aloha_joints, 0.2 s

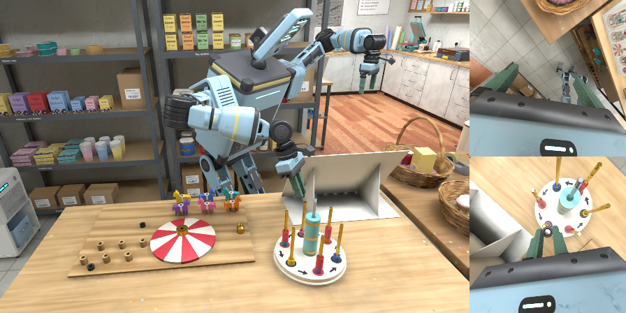R joints -42 119 59 110 -97 59 37, 544 -320 204, 39 8 -92, 23 -97 1, 19. L joints 8 124 25 102 123 -90 24, 422 418 379, 0 0 -100, 0 -100 0, 110. Torso joints 437. Base. Camera 966 -1044 727, -63 64 -44, 72 69 -2
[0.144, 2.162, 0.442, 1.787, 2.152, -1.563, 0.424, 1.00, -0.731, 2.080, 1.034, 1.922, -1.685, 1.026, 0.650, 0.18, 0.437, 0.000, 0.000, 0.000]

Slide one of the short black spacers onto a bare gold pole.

[0.146, 2.161, 0.442, 1.789, 2.153, -1.564, 0.425, 1.00, -0.770, 2.120, 1.032, 1.871, -1.656, 0.969, 0.569, 0.00, 0.437, 0.000, 0.000, 0.000]
